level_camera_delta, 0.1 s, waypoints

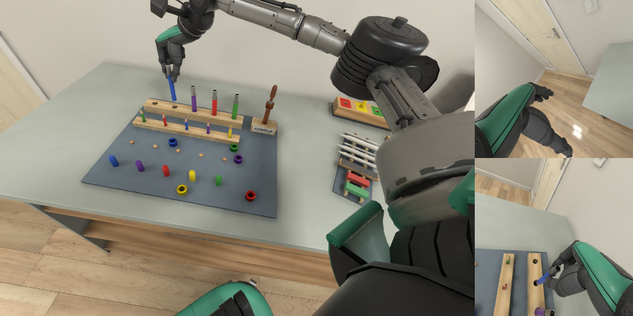R -158 272 517, -9 99 -12, -78 0 62, 2, tips 15 34 124, 16 57 126, 7 45 63, -9 41 57, -21 40 52. L -451 -81 95, 0 100 0, 76 0 -65, 96, tips 15 12 123, 21 -106 124, 4 -106 125, -13 -107 122, -28 -104 102. Base. Head -32 39. Camera 1208, 9 76 64, 99 -12 0

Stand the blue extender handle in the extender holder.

R500430500500500499499t501509497i502491497m500500500r500500500l500500500 L501499500500501500500 B500500500 E500495
